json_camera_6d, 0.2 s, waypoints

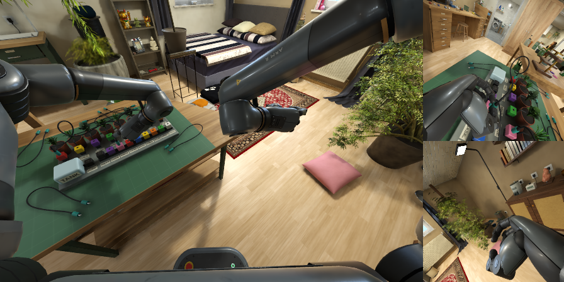R 233 -101 449, 41 -38 83, 90 34 -29, 5, tips 17 31 107, 25 62 109, 6 44 75, -13 40 66. L -370 -46 586, -72 2 70, 38 -82 42, 1, tips 17 -33 108, 25 -55 108, 6 -45 63, -14 -43 56. Base. Head -1 47. Camera 526, 0 -68 -74
{"right": {"position": [0.233, -0.101, 0.449], "rotation": [0.167, -0.862, -0.480, 0.896, 0.335, -0.291], "gripper": 0.005, "thumb": [0.017, 0.031, 0.107], "index": [0.025, 0.062, 0.109], "middle": [0.006, 0.044, 0.075], "ring": [-0.013, 0.040, 0.066]}, "left": {"position": [-0.370, -0.046, 0.586], "rotation": [-0.580, -0.571, -0.581, 0.385, -0.821, 0.422], "gripper": 0.001, "thumb": [0.017, -0.033, 0.108], "index": [0.025, -0.055, 0.108], "middle": [0.006, -0.045, 0.063], "ring": [-0.014, -0.043, 0.056]}, "base": [0.000, 0.000, 0.000], "head": [-0.026, 0.828]}

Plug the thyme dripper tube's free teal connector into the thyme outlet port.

{"right": {"position": [0.233, -0.101, 0.448], "rotation": [0.166, -0.861, -0.480, 0.896, 0.336, -0.292], "gripper": 0.005, "thumb": [0.017, 0.031, 0.107], "index": [0.025, 0.062, 0.109], "middle": [0.006, 0.044, 0.075], "ring": [-0.013, 0.040, 0.066]}, "left": {"position": [-0.370, -0.027, 0.607], "rotation": [-0.583, -0.571, -0.579, 0.387, -0.821, 0.420], "gripper": 0.000, "thumb": [0.019, -0.042, 0.105], "index": [0.024, -0.046, 0.103], "middle": [0.006, -0.045, 0.063], "ring": [-0.013, -0.043, 0.056]}, "base": [0.000, 0.000, 0.000], "head": [-0.026, 0.828]}
